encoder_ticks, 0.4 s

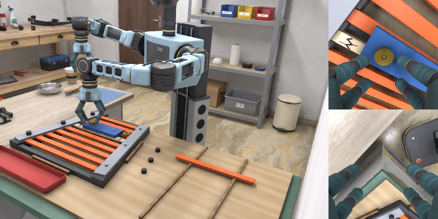R joints 112 64 -93 118 -74 100 75, 400 -241 198, 0 0 -100, -94 34 0, 60, tips 19 -38 131, 19 38 131, -19 37 131, -19 -38 131. L joints 88 31 -88 91 -96 93 -153, 508 118 84, 5 8 -100, -84 55 0, 34, tips 18 25 131, 19 -25 131, -19 -25 131, -19 25 131. Torso joints 658. Base. Camera 903 1178 587, -54 -75 -38, -82 57 4
3319,2779,992,3396,1209,3185,2904,60,19,-38,131,19,38,131,-19,37,131,-19,-38,131,3055,2396,1044,3086,953,3112,310,34,18,25,131,19,-25,131,-19,-25,131,-19,25,131,658,0,0,2048

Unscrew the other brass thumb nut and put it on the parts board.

3319,2779,992,3396,1208,3185,2905,60,19,-38,131,19,38,132,-19,38,131,-19,-38,131,3044,2397,1037,3086,943,3099,311,34,18,25,131,19,-25,131,-19,-25,131,-19,25,131,658,0,0,2048
